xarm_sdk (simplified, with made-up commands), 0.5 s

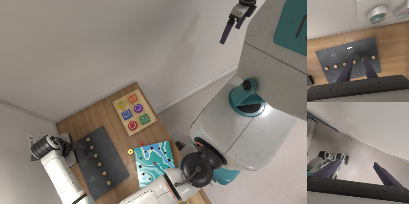R 308 -404 224, 0 0 -100, 0 -100 0, 128. L 439 528 81, 0 -1 -100, 95 -30 0, 40. Base. Camera 122 301 835, 32 -24 -92, -71 -70 -6
right.set_servo_cartesian([308.1, -404.2, 223.6, -180.0, 0.0, 0.0])
right.set_gripper_position(850)
left.set_servo_cartesian([439.1, 527.7, 81.0, 179.8, 0.3, 72.5])
left.set_gripper_position(266)
base.move(0.0, 0.0, 0.0)

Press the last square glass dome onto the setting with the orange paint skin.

right.set_servo_cartesian([308.1, -404.1, 223.5, -180.0, 0.0, 0.0])
left.set_servo_cartesian([424.4, 575.5, 52.5, 180.0, -0.2, 78.0])
